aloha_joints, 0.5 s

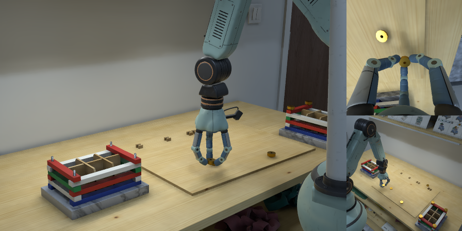R joints -7 33 125 -3 17 -129, 380 45 54, 0 0 -100, -75 66 0, 22, tips 0 -18 146, 18 11 146, -15 8 145. Torso joints 308. Base. Camera -402 884 514, 71 -64 -28, -66 -75 1
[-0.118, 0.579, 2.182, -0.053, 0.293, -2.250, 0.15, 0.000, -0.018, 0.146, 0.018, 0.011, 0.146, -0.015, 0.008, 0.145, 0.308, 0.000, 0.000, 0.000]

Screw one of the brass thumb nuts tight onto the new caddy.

[-0.371, 0.507, 2.003, -0.071, 0.550, -2.476, 0.05, 0.000, -0.013, 0.144, 0.011, 0.006, 0.143, -0.009, 0.005, 0.143, 0.308, 0.000, 0.000, 0.000]
